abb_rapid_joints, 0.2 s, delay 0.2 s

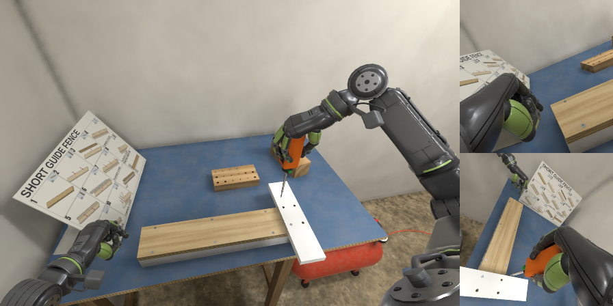R joints 24 69 6 105 102 -93 -36, 397 -375 1097, 3 2 -100, 53 85 3, 26, tips -2 23 122, 21 55 122, 4 74 125, -11 79 121, -29 69 109. L joints 15 30 -31 110 31 -37 24, 507 72 908, 30 -47 -83, -85 26 -46, 0, tips 21 -44 80, 17 -48 124, 6 -44 75, -10 -40 66, -22 -38 59. Torso joints 468. Base. Camera 99 -41 1448, 69 -35 -63, -45 -89 0
T_ROB_R: MoveAbsJ [24.1,68.8,5.5,105.0,101.7,-92.9,-35.8], vmax, fine, tool0;
T_ROB_R: g_MoveTo 26.2;
T_ROB_R: Set_thumb [-1.6,23.3,121.8];
T_ROB_R: Set_index [21.3,55.0,122.1];
T_ROB_R: Set_middle [3.6,74.1,125.1];
T_ROB_R: Set_ring [-11.5,78.8,120.9];
T_ROB_R: Set_little [-28.5,68.6,109.3];
T_ROB_L: MoveAbsJ [14.7,30.1,-30.7,109.6,31.2,-37.4,23.5], vmax, fine, tool0;
T_ROB_L: g_MoveTo 0.0;
T_ROB_L: Set_thumb [21.2,-44.3,80.4];
T_ROB_L: Set_index [17.4,-47.6,124.1];
T_ROB_L: Set_middle [6.1,-43.6,74.7];
T_ROB_L: Set_ring [-9.8,-40.2,66.4];
T_ROB_L: Set_little [-22.3,-38.5,59.4];
Set_torso [468.1];
Set_base [0.0,0.0,0.0];

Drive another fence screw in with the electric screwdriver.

T_ROB_R: MoveAbsJ [-4.0,63.9,37.9,112.5,105.5,-102.3,-41.5], vmax, fine, tool0;
T_ROB_R: g_MoveTo 11.0;
T_ROB_R: Set_thumb [8.0,67.4,102.5];
T_ROB_R: Set_index [20.9,55.2,122.3];
T_ROB_R: Set_middle [4.6,51.7,116.1];
T_ROB_R: Set_ring [-10.8,70.0,119.4];
T_ROB_R: Set_little [-23.7,66.5,108.8];
T_ROB_L: MoveAbsJ [14.7,30.0,-30.7,109.5,31.2,-37.3,23.5], vmax, fine, tool0;
T_ROB_L: Set_thumb [21.7,-44.4,80.0];
T_ROB_L: Set_index [16.6,-47.2,124.6];
T_ROB_L: Set_middle [6.1,-43.0,74.9];
T_ROB_L: Set_ring [-9.9,-40.3,66.7];
T_ROB_L: Set_little [-21.8,-38.4,60.1];
